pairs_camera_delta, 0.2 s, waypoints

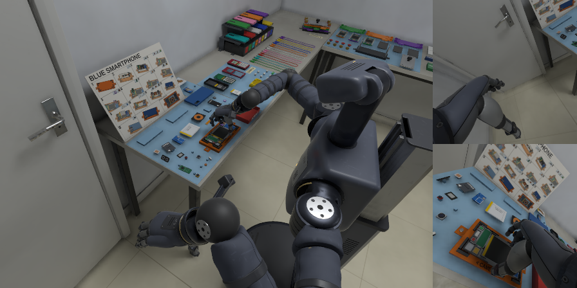R 19 -69 1156, -8 71 70, -84 -42 34, 52, tips 15 -2 124, 15 88 122, 6 44 74, -10 40 66, -22 40 59. L -101 223 597, -6 72 69, 93 30 -23, 96, tips 15 12 123, 21 -106 124, 4 -106 125, -13 -107 122, -28 -104 102. Base. Camera 800, 7 -72 -69

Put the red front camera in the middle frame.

R: position x=-9 y=+4 z=-8 grip=-14 thumb thumb_x=+0 thumb_y=+10 thumb_z=-8 index index_x=+1 index_y=-11 index_z=-15 middle middle_x=+0 middle_y=+0 middle_z=+0 ring ring_x=+0 ring_y=+0 ring_z=+1 little little_x=+0 little_y=+0 little_z=+0 | L: position x=+0 y=+0 z=+0 | base forward=+0 left=+0 turn_left=+0.0
